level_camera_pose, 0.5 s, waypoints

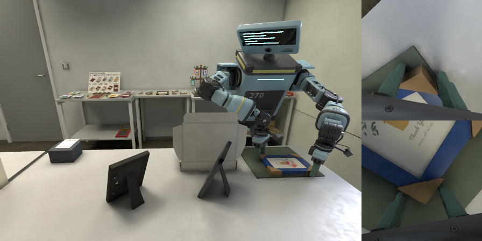R 423 511 913, 6 100 -5, -70 1 -72, 56. L 619 515 770, -6 100 6, -71 0 -70, 55. Base. Camera 536, 0 32 95, 100 0 0
R606628478506600495430501428056 L655629443494600506429500430055 B500500500

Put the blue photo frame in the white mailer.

R604622479506600495430501428056 L656624442494600506429500429055
